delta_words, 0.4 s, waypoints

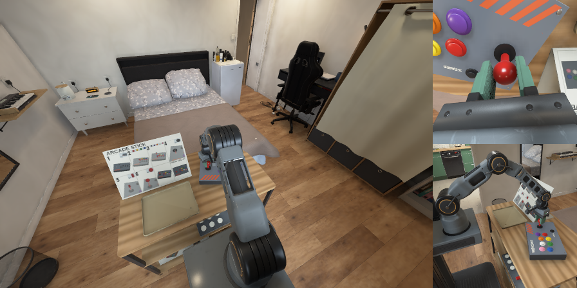R -54 709 598, 0 100 -1, -84 -1 -54, 33. Base. Camera 817, 0 67 74, 100 0 0

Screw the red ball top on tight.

R right 1 away 1 tipaway 0 open 27 B500500500
